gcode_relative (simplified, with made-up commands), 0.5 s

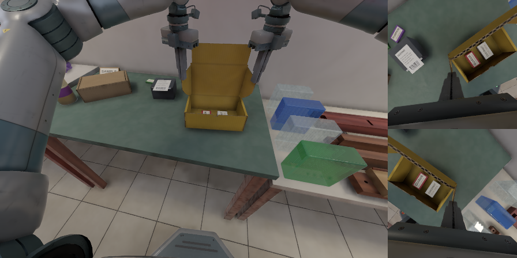R 687 -188 213, 5 1 -100, 45 -89 2, 2. L 686 112 212, 4 -1 -100, -45 -89 -1, 2. Base. Head 6 46. Camera 131 8 470, 69 7 -72, 10 -100 0

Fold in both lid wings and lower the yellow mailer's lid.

T1 G91 G1 X-12.7 Y25.0 Z-5.5 A1.4 B-3.4 C-24.0 S0.0
T2 G91 G1 X-11.1 Y-24.8 Z-6.5 A-1.3 B-3.2 C23.7 S0.0
